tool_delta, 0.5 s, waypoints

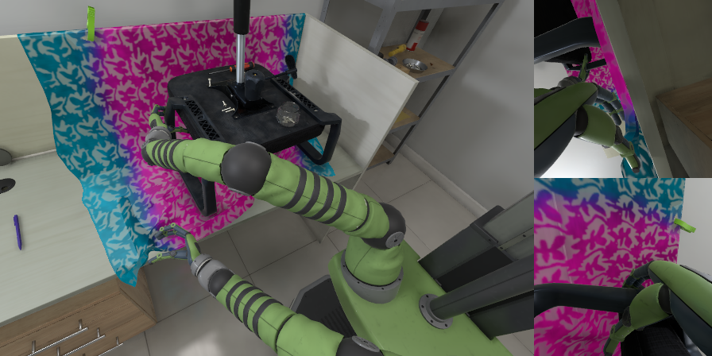R -273 615 770, 37 46 81, -74 -38 56, 78, tips 15 -6 144, 23 87 144, 7 88 143. L -258 755 332, -98 21 3, -1 11 -99, 61, tips 15 -3 145, 23 -78 144, 6 -79 144. Camera 785, 8 76 65, 99 -11 0

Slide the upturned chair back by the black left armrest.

R510514390514513513501t500500500i500500500m500500500 L500553425502502501499t500500500i500500500m500499500
